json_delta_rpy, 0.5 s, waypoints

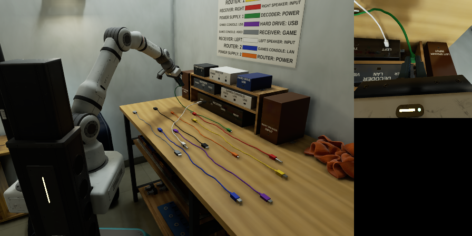R 718 -356 149, 40 -44 -80, 74 67 1, 11. Base. Camera -763 -423 491, 93 6 -36, 5 -100 -3

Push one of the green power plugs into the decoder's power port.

{"arm": {"position": {"x": -1.6, "y": -42.3, "z": -3.4}, "rotation": {"roll": -0.5, "pitch": 0.0, "yaw": -12.8}, "grip": 0.00}}
